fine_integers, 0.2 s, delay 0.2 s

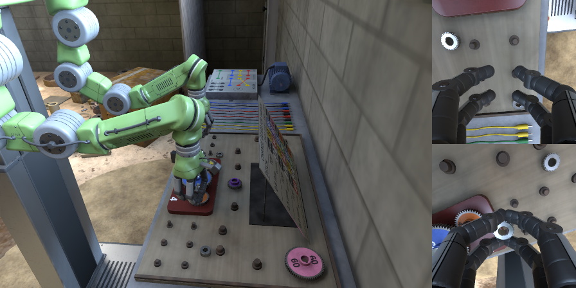R 502 -164 106, 0 0 -100, -37 -93 0, 0, tips 20 -3 146, 18 7 146, -18 5 145, -18 -5 145. L 455 229 86, 0 -1 -100, -99 13 0, 24, tips 19 20 147, 18 -20 146, -18 -19 146, -18 19 147. Base. Camera 653 -767 656, -11 84 -53, 99 11 -4
50214,-16446,10570,30836,-5895,8,0,1972,-286,14558,1842,658,14556,-1842,453,14545,-1842,-519,14498,45477,22913,8581,20733,-23528,61,2351,1860,1960,14662,1842,-1992,14618,-1842,-1897,14645,-1842,1930,14659,0,0,0

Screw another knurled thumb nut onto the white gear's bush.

50258,-11487,11998,30928,5655,7,0,1835,2322,12822,1842,-3156,11887,-1842,-3131,11853,-1842,3116,11858,43451,30348,6478,21104,-23294,-55,2344,1860,1956,14667,1842,-2035,14624,-1842,-1909,14640,-1842,1954,14655,15,-3,0
